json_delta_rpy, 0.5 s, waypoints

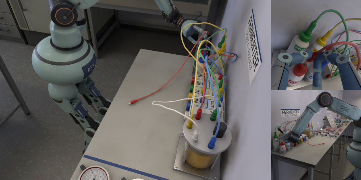R 637 236 160, 84 -48 -23, -47 -88 11, 6, tips 0 -17 145, 7 6 142, -4 6 143. Base. Camera 602 -827 756, -23 69 -69, 95 31 -1

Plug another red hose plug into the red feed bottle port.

{"arm": {"position": {"x": 0.7, "y": -0.5, "z": -12.1}, "rotation": {"roll": 0.0, "pitch": 4.1, "yaw": 0.3}, "grip": 0.03, "thumb": {"thumb_x": 0.0, "thumb_y": 19.4, "thumb_z": -11.1}, "index": {"index_x": -18.2, "index_y": -12.1, "index_z": -13.4}, "middle": {"middle_x": 17.3, "middle_y": -14.8, "middle_z": -15.2}}}
